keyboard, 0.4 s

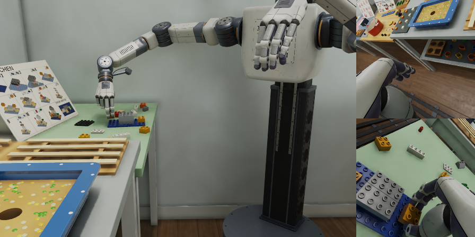R -297 341 1339, 0 100 1, 15 1 -99, 26, tips 15 25 124, 24 67 125, 6 66 125, -10 41 57, -22 41 52. L 204 65 699, 0 100 0, 63 0 77, 96, tips 15 12 123, 21 -106 124, 4 -106 125, -13 -107 122, -28 -104 102. Base. Camera 1150, 0 26 96, 100 1 0

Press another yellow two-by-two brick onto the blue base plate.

R> d2 f8 s4 e1 x15 ring 0 1 -1 little 0 1 -1
